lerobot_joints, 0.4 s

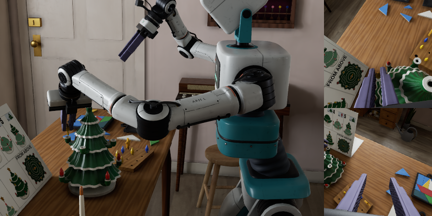R joints 88 55 -44 118 -100 102 41, 493 -240 393, 62 16 -77, 25 -97 0, 52. L joints 78 28 -61 69 -91 76 -29, 634 80 214, 24 -53 -81, -91 -41 0, 12. Torso joints 314. Base. Camera 244 1419 689, 6 -96 -29, -100 -6 1
{"right_j1.pos": 87.8, "right_j2.pos": 55.4, "right_j3.pos": -43.8, "right_j4.pos": 117.9, "right_j5.pos": -99.7, "right_j6.pos": 101.7, "right_j7.pos": 41.2, "right_grip.pos": 40, "left_j1.pos": 78.2, "left_j2.pos": 28.1, "left_j3.pos": -61.4, "left_j4.pos": 69.4, "left_j5.pos": -91.0, "left_j6.pos": 76.0, "left_j7.pos": -29.2, "left_grip.pos": 9, "t1.pos": 314.4, "forward.pos": 0.0, "left.pos": 0.0, "turn_left.pos": 0.0}

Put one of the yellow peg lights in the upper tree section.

{"right_j1.pos": 87.8, "right_j2.pos": 55.5, "right_j3.pos": -43.8, "right_j4.pos": 117.9, "right_j5.pos": -99.7, "right_j6.pos": 101.6, "right_j7.pos": 41.2, "right_grip.pos": 40, "left_j1.pos": 76.6, "left_j2.pos": 28.0, "left_j3.pos": -61.8, "left_j4.pos": 69.4, "left_j5.pos": -91.7, "left_j6.pos": 74.2, "left_j7.pos": -29.7, "left_grip.pos": 0, "t1.pos": 314.4, "forward.pos": -0.3, "left.pos": -0.1, "turn_left.pos": 0.0}
